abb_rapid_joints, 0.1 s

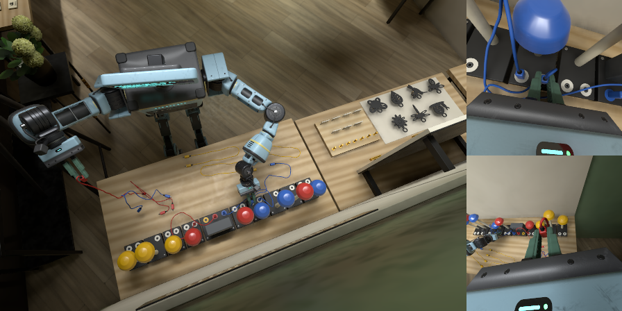R joints 147 55 -62 94 92 -93 25, 513 -304 1375, 74 26 -62, 33 -94 0, 13. L joints 108 49 -102 97 38 -55 78, 649 302 855, 68 9 -73, 13 -99 0, 13. Torso joints 410. Base. Camera 848 85 2208, -33 13 -94, 24 97 5
T_ROB_R: MoveAbsJ [146.8,54.6,-62.1,94.0,91.6,-93.3,25.1], vmax, fine, tool0;
T_ROB_R: g_MoveTo 12.8;
T_ROB_L: MoveAbsJ [108.2,49.4,-102.3,97.1,37.7,-55.1,77.6], vmax, fine, tool0;
T_ROB_L: g_MoveTo 12.8;
Set_torso [409.9];
Set_base [0.0,0.0,0.0];

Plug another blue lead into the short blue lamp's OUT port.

T_ROB_R: MoveAbsJ [146.9,54.1,-62.2,93.4,91.4,-93.2,24.8], vmax, fine, tool0;
T_ROB_R: g_MoveTo 0.0;
T_ROB_L: MoveAbsJ [106.8,48.4,-103.0,94.9,39.2,-53.5,76.8], vmax, fine, tool0;
T_ROB_L: g_MoveTo 0.0;
Set_torso [409.0];
Set_base [-0.1,-0.2,0.0];
